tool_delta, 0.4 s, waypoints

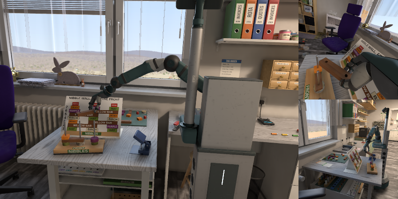R -344 358 1166, -27 91 -31, -75 0 66, 25, tips 16 24 124, 23 65 125, 6 63 126. Base. Camera 1341, 1 23 97, 100 -4 0

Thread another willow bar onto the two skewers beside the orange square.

R501499501500500500485t501517496i499491497m500493497 B480501424
